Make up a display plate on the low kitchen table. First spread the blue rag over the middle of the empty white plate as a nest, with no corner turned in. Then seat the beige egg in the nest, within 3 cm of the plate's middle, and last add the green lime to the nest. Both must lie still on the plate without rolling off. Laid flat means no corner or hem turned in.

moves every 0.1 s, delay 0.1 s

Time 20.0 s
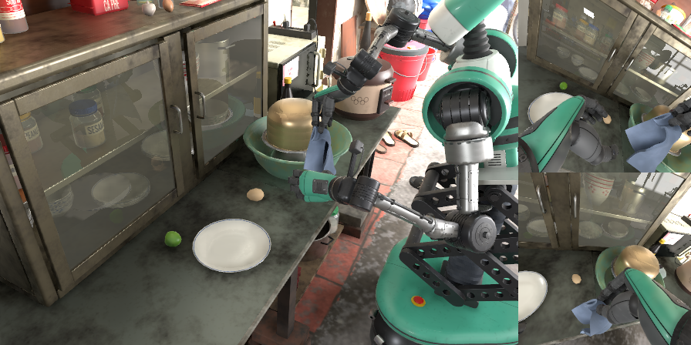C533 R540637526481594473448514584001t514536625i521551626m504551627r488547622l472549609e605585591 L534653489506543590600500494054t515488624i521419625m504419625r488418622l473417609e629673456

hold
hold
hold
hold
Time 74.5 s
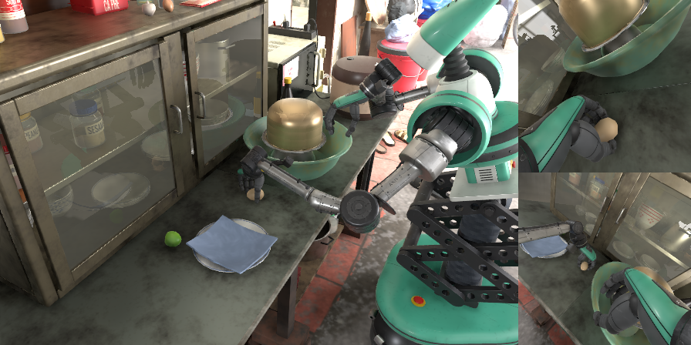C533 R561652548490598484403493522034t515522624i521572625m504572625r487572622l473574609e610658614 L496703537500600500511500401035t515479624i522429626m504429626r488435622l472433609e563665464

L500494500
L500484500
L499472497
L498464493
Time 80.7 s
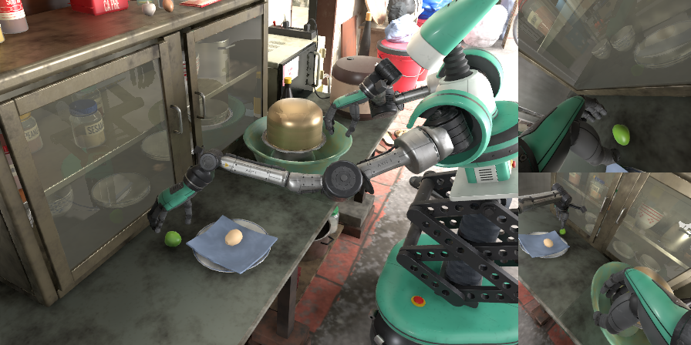C533 R561652548490598484403493522034t515522624i521572625m504572625r487572622l473574609e610658614 L439686481492600498596508527067t515494625i521412626m504412626r487412622l472410609e550648472

L500501500
hold
L500502500t500503500i500497500m500497500r500497500l500497499
L497507501499498500500
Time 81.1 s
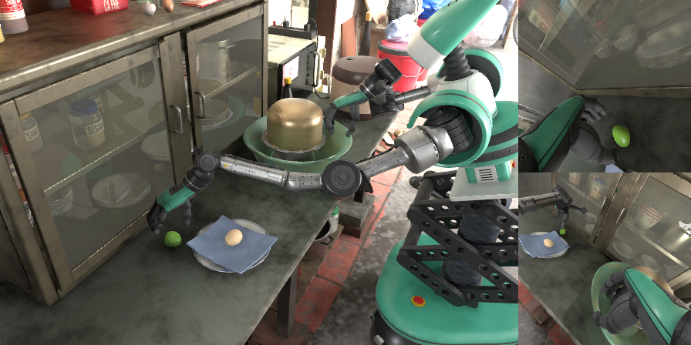C533 R561652548490598484403493522034t515522624i521572625m504572625r487572622l473574609e610658614 L438686481491600498595509529067t515494625i521412626m504412626r487411622l472410609e550648474

L495514501499496501500
L495518502499496501500
L497520501499497501500
L499520500
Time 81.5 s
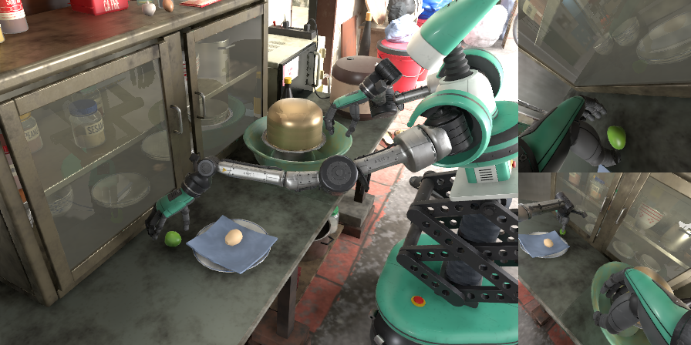C533 R561652548490598484403494522034t515522624i521572625m504572625r487572622l473574609e610658614 L436693482491600496594510533072t515497625i521410626m504409626r487409622l472407608e548647478

L500519500
L500517500
L500514500
L501508500
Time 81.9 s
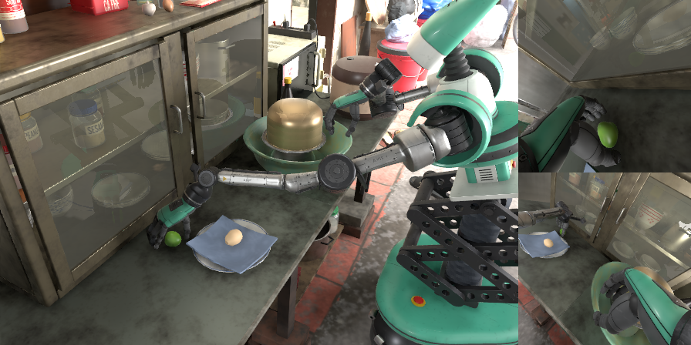C533 R561652548490598484403493522034t515522624i521572625m504572625r487572622l473574609e610658614 L436701481491599496594510534072t515497625i521410626m504409626r487409622l472407608e548648481

hold
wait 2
Lt500499500i500502500m500502500r500502500l500503501
Lt500497500i500504500m500505500r500504500l500505501
Li500504500l500504501
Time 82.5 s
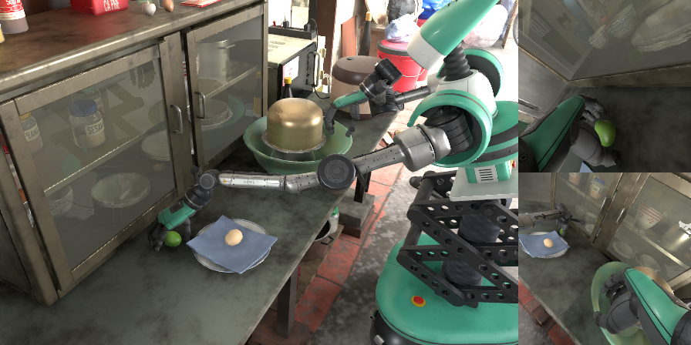C533 R561652548490598484403493522034t515522624i521572625m504572625r487572622l473574609e610658614 L436702482490599496594511534072t515497625i521410626m504409626r487409622l472408608e548649482

Lt500497500i500504500m500505500r500504500l500506500
Lt500497500i500504500m500505500r500505500l500506500
Lt500497500i500504500m500505500
Lt500497500i500505500m500506500r500505500l500505500
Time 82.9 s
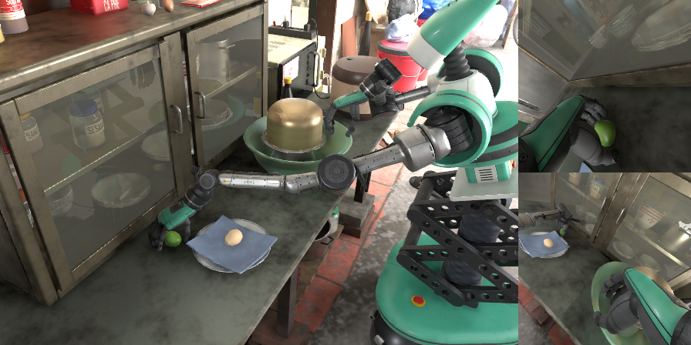C533 R561652548490598484403494522034t515522624i521572625m504572625r487572622l473574609e610658614 L436702482490599496594511534063t515493625i521415626m504416626r488414622l472416609e548649482

Lt500497500i500505500m500506499r500505500l500506500
Lt500497500i500505500m500506499r500505500l500506500
Lt500496500i500505500m500506500r500505500l500506500
Lt500496500i500505500m500505500r500505500l500506500
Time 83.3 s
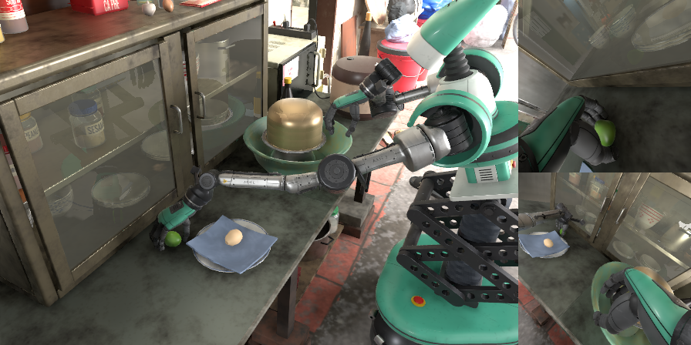C533 R561652548490598484403494522034t515522624i521572625m504572625r487572622l473574609e610658614 L436702481490599496594511534053t515490625i521421626m504423625r488420622l472423609e548649482

Lt500496500i500505500m500505500r500505500l500506500
Lt500495500i500506500m500506500r500506500l500505500
Lt500495500i500506500m500505500r500506500l500505500
Lt500495500i500506500m500505500r500506500l500505500
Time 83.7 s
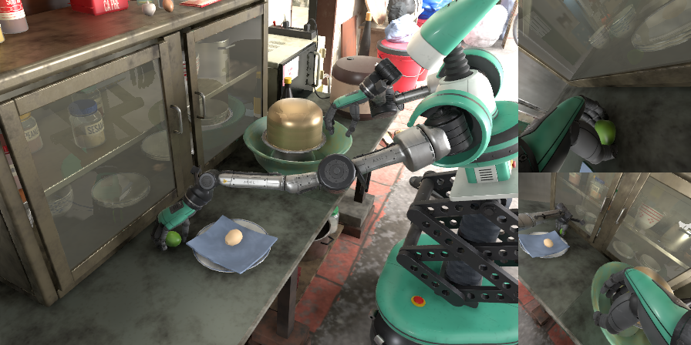C533 R561652548490598484403494522034t515522624i521572625m504572625r487572622l473574609e610658614 L436702481490599496594511534042t515486625i521427626m504429625r488426622l472430609e548649482

Lt500498500i500506500m500506500r500506500l500505500
Lt500495499i500502499m500501499r500506500l500502500
Lt501490498i500503499m500501499
Lt501485498i500504499m500501499
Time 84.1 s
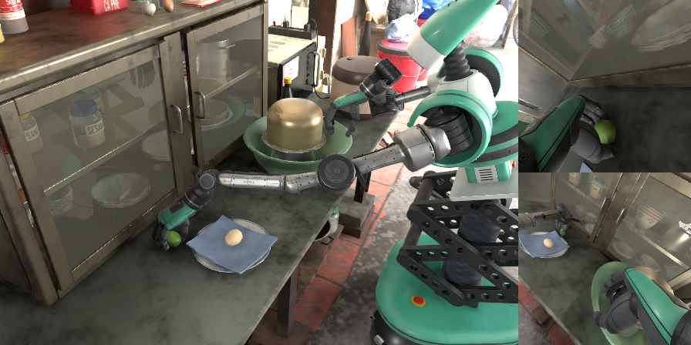C533 R561652548490598484403493522034t515522624i521572625m504572625r487572622l473574609e610658614 L436702482490599496594511534036t515484625i521432626m504434626r488434622l472435609e548649482

Lt501487498i499506499m501503499
Li499508498m501506498r500502500l500502500
Li499510498m501507498
Lm500507498r500502500
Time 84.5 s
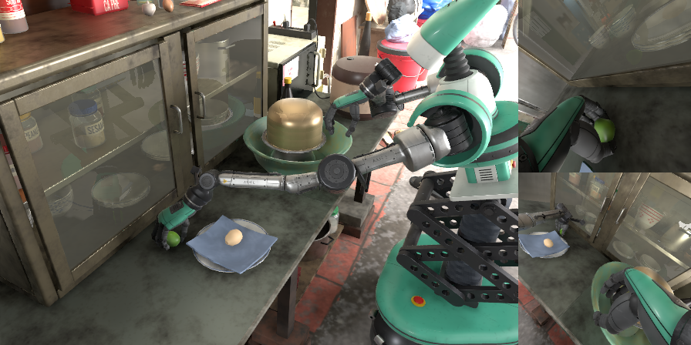C533 R561652548490598484403494522034t515522624i521572625m504572625r487572622l473574609e610658614 L436703481490599496594510534033t515480624i521430626m504432626r488437622l472435609e548649482

Lt500489498i500509498
hold
hold
hold
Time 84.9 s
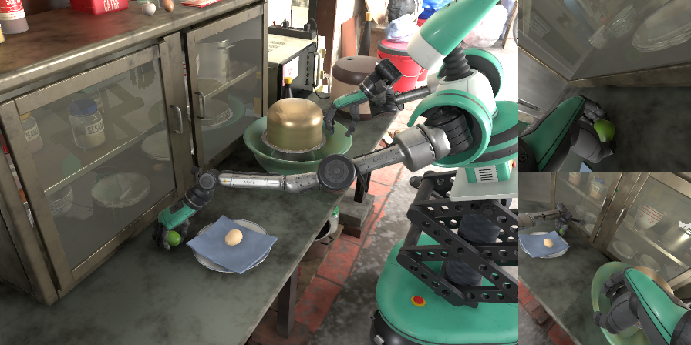C533 R561652548490598484403494522034t515522624i521572625m504572625r487572622l473574609e610658614 L436703482490599496594510534030t515479624i521433625m504434625r488438622l472437609e548649482

hold
L500498500
hold
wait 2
L501490500
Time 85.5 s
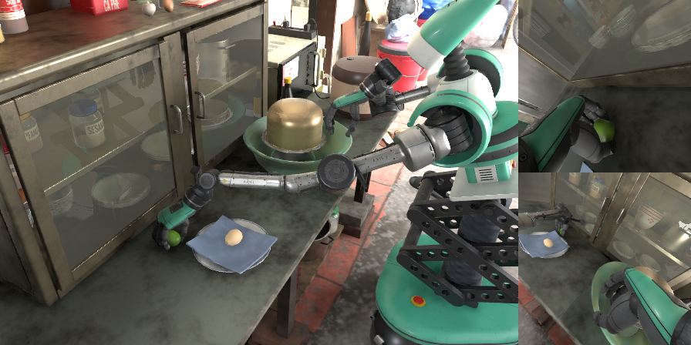C533 R561652548490598484403494522034t515522624i521572625m504572625r487572622l473574609e610658614 L436702482490599496594510534030t515479624i521433625m504434625r488438622l472437609e548648482

L502479500
L504469499
L507464499
L514468496501504499500
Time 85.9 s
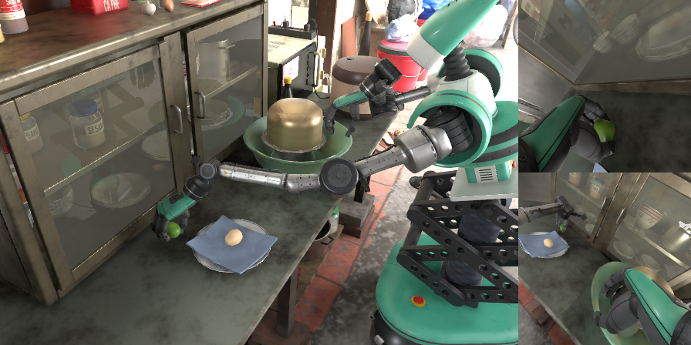C533 R561652548490598484403494522034t515522624i521572625m504572625r487572622l473574609e610658614 L437692481490599495593511534030t515479624i521433625m504434625r488438622l472437609e549649478

L521478492501508498500e513506463
L529489488501513497500
L534496487501516496500
L537498486501517496500
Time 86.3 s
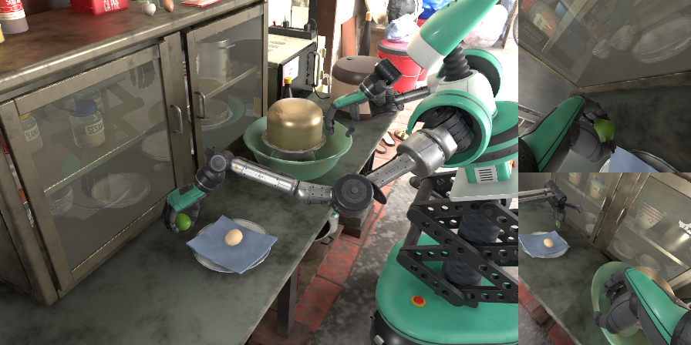C533 R561652548490598484403494522034t515522624i521572625m504572625r487572622l473574609e610658614 L448685478492600497598508520030t515479624i521433625m504434625r488438622l472437609e555652463

L538499485501517496500
L538499485501517496500
L537500485501517496500
L534503487501517496500
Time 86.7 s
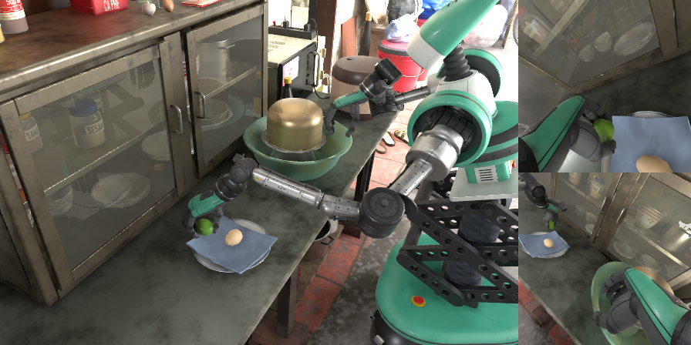C533 R561652548490598484403494522034t515522624i521572625m504572625r487572622l473574609e610658614 L464685472496600499600504495030t515479624i521433625m504434625r488438622l472437609e568650443

L530508489502516496500
L522516492501511497500
L514522495501505499500
L507524497
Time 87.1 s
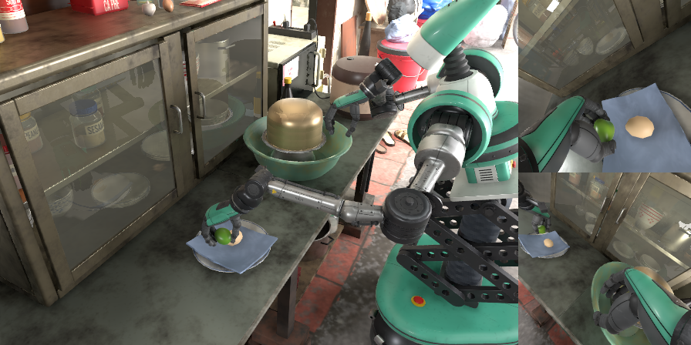C533 R561652548490598484403494522034t515522624i521572625m504572625r487572622l473574609e610658614 L476690469500600500597500476030t515479624i521433625m504434625r488438622l472437609e577643432

L502521498
L500516499
L500511500
L501505500
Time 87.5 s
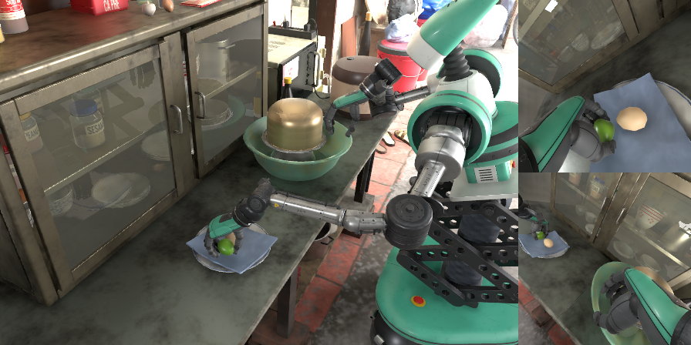C533 R561652548490598484403494522034t515522624i521572625m504572625r487572622l473574609e610658614 L476698468500600501597500476030t515479624i521433625m504434625r488438622l472437609e580647432

hold
hold
L500500500
hold
hold
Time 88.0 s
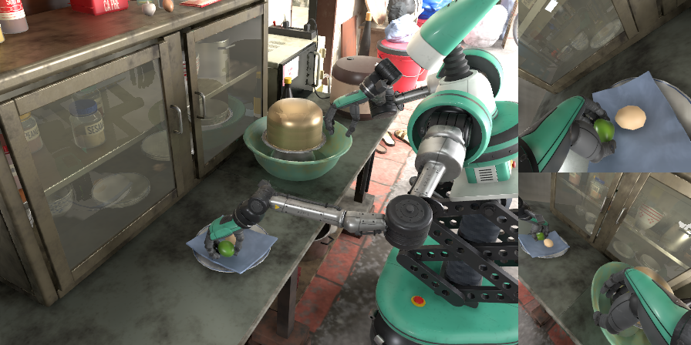C533 R561652548490598484403493522034t515522624i521572625m504572625r487572622l473574609e610658614 L477699468500600501597500476030t515479624i521433625m504434625r488438622l472437609e580648433

Lt501492499i499505499m500504499r500501500
Lt500497500i500502500m500501500r500501500
Lt500501500i500499500m500499500r500499500
Lt500501500i500499500m500499500r500498500l500498500
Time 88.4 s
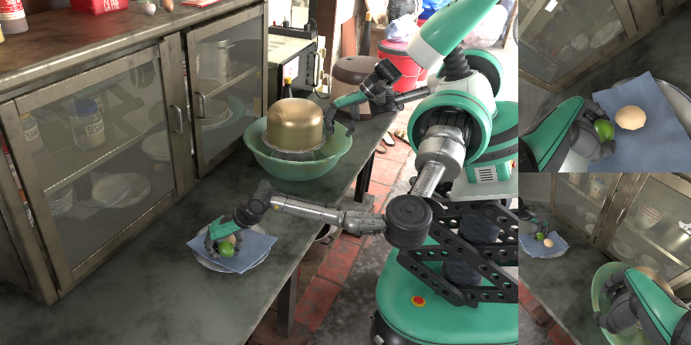C533 R561652548490598484403494522034t515522624i521572625m504572625r487572622l473574609e610658614 L477699468500600501597500476032t515480624i521433626m504433626r488439622l472437609e580648433

Lt500502500i500498500m500498500r500497500l500497500
Lt500502500i500498500m500498500r500496500l500496500
Lt500505500i500492500m500493500r500492500l500493500
Lt500509500i500488500m500488500r500483500l500485500
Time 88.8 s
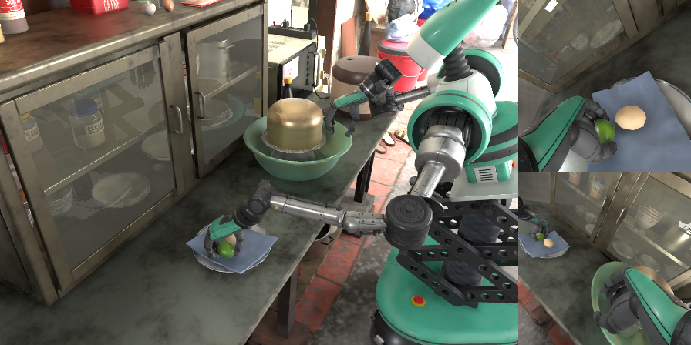C533 R561652548490598484403494522034t515522624i521572625m504572625r487572622l473574609e610658614 L477699468500600501597500476037t515483624i521430626m504431626r488435622l472433609e580648433

Lt500507500
Lt500502500r500489500l501491500
Ll501495500
hold
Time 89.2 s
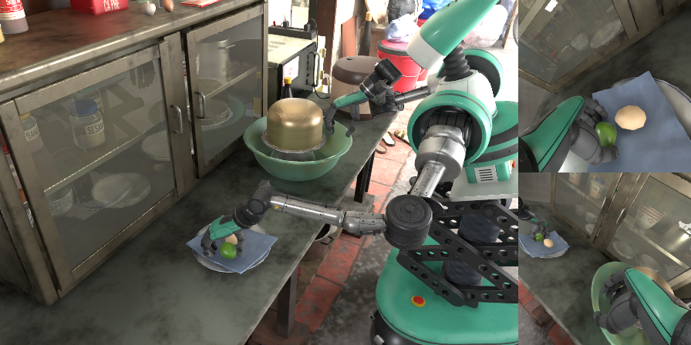C533 R561652548490598484403494522034t515522624i521572625m504572625r487572622l473574609e610658614 L477699468500600501597500476055t515489624i521419626m504419626r488419622l472419609e580648433

Ll500498500
hold
hold
L500490500
L500479500
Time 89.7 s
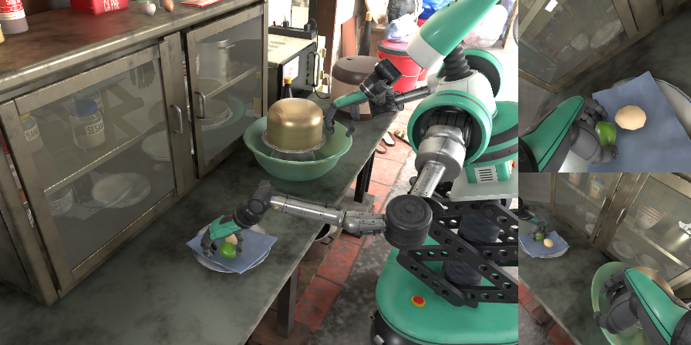C533 R561652548490598484403494522034t515522624i521572625m504572625r487572622l473574609e610658614 L477699468500600501597500476054t515488624i521419626m504419626r488418622l473416609e580648433

L500469498
L499463494
L497463483500498501500
L496466471500497501500
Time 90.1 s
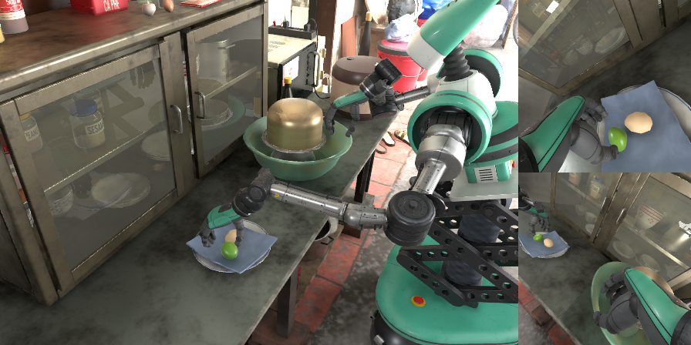C533 R561652548490598484403493522034t515522624i521572625m504572625r487572622l473574609e610658614 L476687467500600501597501476054t515488624i521419626m504419626r488418622l473416609e579644431

L495470462500497502500
L494472458500496503500
L494474457500496502500
L494474458500496502500
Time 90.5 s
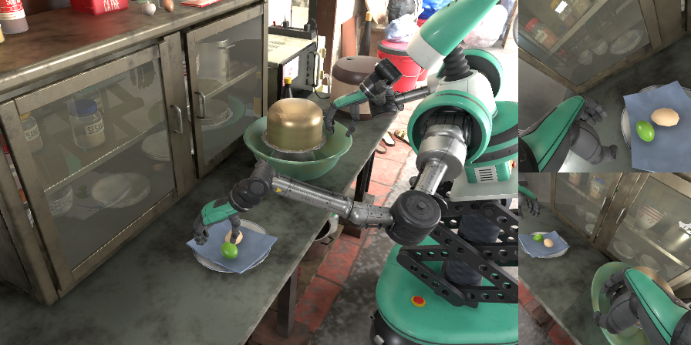C533 R561652548490598484403494522034t515522624i521572625m504572625r487572622l473574609e610658614 L474674452496600501598504481054t515488624i521419626m504419626r488418622l473416609e581643430

L494474460500496502500
L495477463500497502500
L496483472500498502500
L497488481500498501500
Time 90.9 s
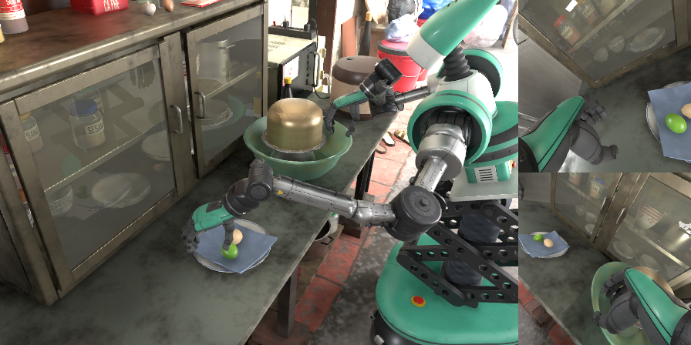C533 R561652548490598484403493522034t515522624i521572625m504572625r487572622l473574609e610658614 L471663434493600501599507486054t515488624i521419626m504419626r488418622l473416609e579639430

L498493491
hold
L500500500499500501500
hold
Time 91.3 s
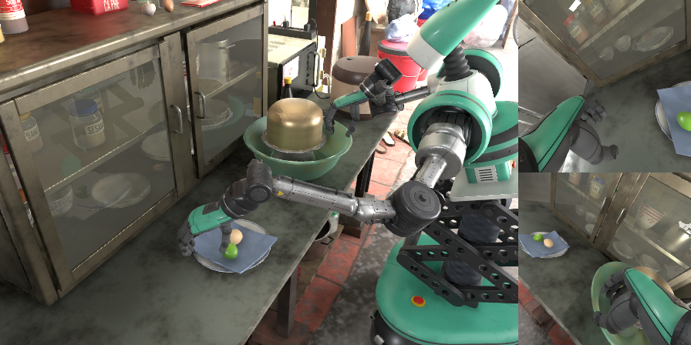C533 R561652548490598484403494522034t515522624i521572625m504572625r487572622l473574609e610658614 L470660429492600502599508488054t515488624i521419626m504419626r488418622l473416609e578637430

hold
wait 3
L501499500
hold
hold
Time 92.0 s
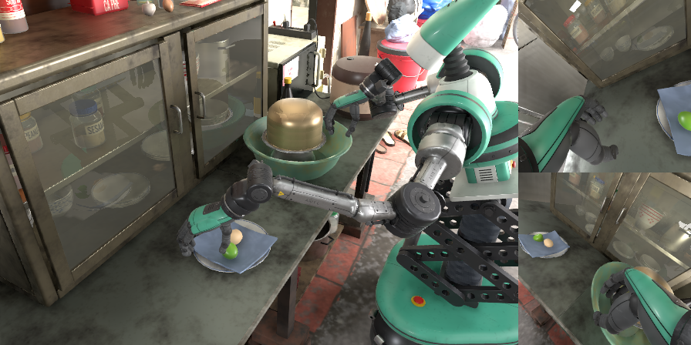C533 R561652548490598484403493522034t515522624i521572625m504572625r487572622l473574609e610658614 L471660429491600501599509488054t515488624i521419626m504419626r488418622l473416609e579638430

hold
hold
hold
hold
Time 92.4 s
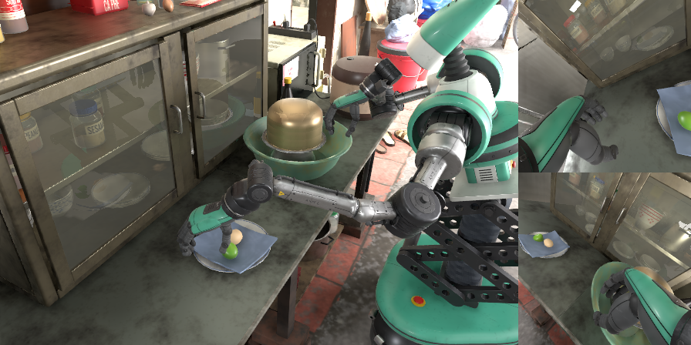C533 R561652548490598484403493522034t515522624i521572625m504572625r487572622l473574609e610658614 L471660429491600501599509488054t515488624i521419626m504419626r488418622l473416609e579638430

hold
hold
hold
hold
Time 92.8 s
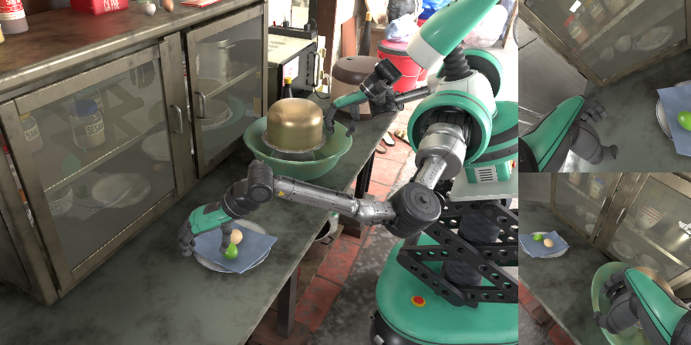C533 R561652548490598484403493522034t515522624i521572625m504572625r487572622l473574609e610658614 L471660429491600501599509488054t515488624i521419626m504419626r488418622l473416609e579638430

done
